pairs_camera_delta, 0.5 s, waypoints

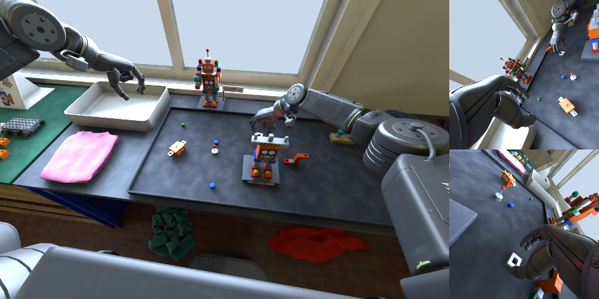R 149 -78 693, 0 62 78, -93 -30 23, 40, tips 12 13 104, 19 65 106, 5 65 105, -8 34 55, -18 33 50. L -254 -158 466, 0 61 79, -62 62 -48, 30, tips 13 -18 104, 20 -60 105, 5 -61 105, -9 -34 55, -18 -33 49. Base. Camera 552, 0 -61 -79

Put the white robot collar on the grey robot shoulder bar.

R: position x=+1 y=+4 z=+18 rotation rx=+0.4 ry=+0.6 rz=+0.8 grip=-1 thumb thumb_x=+0 thumb_y=+0 thumb_z=+0 index index_x=+0 index_y=+0 index_z=+0 middle middle_x=+0 middle_y=+0 middle_z=+1 ring ring_x=+0 ring_y=+0 ring_z=-1 little little_x=+0 little_y=+0 little_z=+0 | L: position x=+0 y=+0 z=+0 grip=+1 thumb thumb_x=+0 thumb_y=+0 thumb_z=+0 index index_x=+0 index_y=+0 index_z=+0 middle middle_x=+0 middle_y=+0 middle_z=+1 little little_x=-1 little_y=+0 little_z=+0 | base forward=+0 left=+0 turn_left=+0.0
